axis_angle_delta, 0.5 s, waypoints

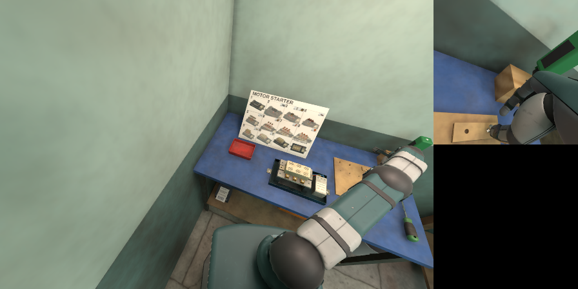R 542 -636 69, 1 -3 -100, 60 -80 3, 9, tips 15 30 124, 16 64 125, 6 43 74. Base. Camera 15 180 805, 62 6 -78, 9 -100 0

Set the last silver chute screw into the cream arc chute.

position: -0.4 -1.1 -1.2; rotation: -0.79 -0.62 -0.06 0.6; gripper: 1.0; thumb: 0.0 -0.1 0.0; index: 0.0 0.1 0.0; middle: 0.0 0.0 0.0
base: 0.0 0.0 0.0
